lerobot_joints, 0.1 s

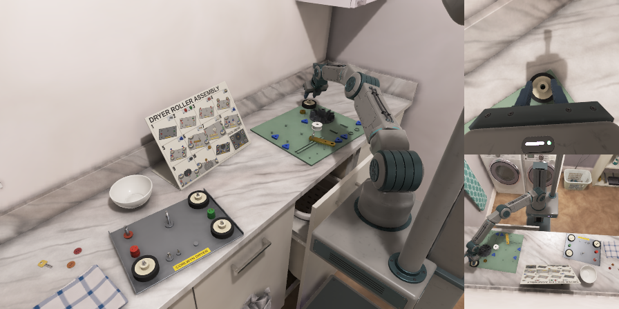R joints 48 72 23 37 -24 37 2, 704 -547 70, 47 -34 -81, -57 -82 1, 37. Torso joints 606. Base. Camera -138 803 821, 60 -55 -59, -70 -72 -4
{"j1.pos": 48.0, "j2.pos": 72.4, "j3.pos": 22.5, "j4.pos": 37.5, "j5.pos": -24.2, "j6.pos": 37.3, "j7.pos": 1.6, "grip.pos": 34, "t1.pos": 605.6, "forward.pos": 0.0, "left.pos": 0.0, "turn_left.pos": 0.0}

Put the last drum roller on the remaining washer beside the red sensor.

{"j1.pos": 48.0, "j2.pos": 73.6, "j3.pos": 22.4, "j4.pos": 37.0, "j5.pos": -24.1, "j6.pos": 36.5, "j7.pos": 1.3, "grip.pos": 34, "t1.pos": 605.7, "forward.pos": 0.0, "left.pos": 0.0, "turn_left.pos": 0.0}
